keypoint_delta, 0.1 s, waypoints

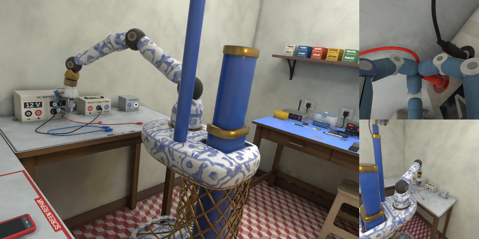R -534 379 1209, -17 98 -3, -74 -11 66, 2, tips 0 -9 135, 8 3 133, -10 -1 132. Base. Camera 417, 3 27 96, 99 -12 0

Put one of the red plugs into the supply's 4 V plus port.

R500500502498500502504501496t500510494i491496493m509502496 B500500500
